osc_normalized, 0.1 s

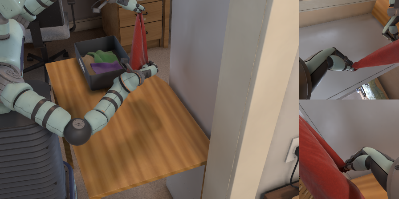R 636 -55 1000, 18 95 -24, 98 -17 5, 0, tips 13 36 105, 19 41 105, 2 39 105. L 602 -40 1241, 62 53 -58, -65 76 1, 0, tips 10 -37 105, 18 -38 104, 6 -42 107. Base. Camera 372 -1352 1877, 15 76 -63, 98 -20 0

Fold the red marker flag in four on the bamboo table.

[0.000, 0.000, 0.000, 0.000, 0.000, 0.000, 1.00, 0.000, 0.000, 0.000, 0.000, 0.000, 0.000, 0.000, 0.000, 0.000, 0.000, 0.000, 0.000, 0.000, 0.000, 0.000, 1.00, 0.000, 0.000, 0.000, 0.000, 0.000, 0.000, 0.000, 0.000, 0.000, 0.000, 0.000, 0.000]
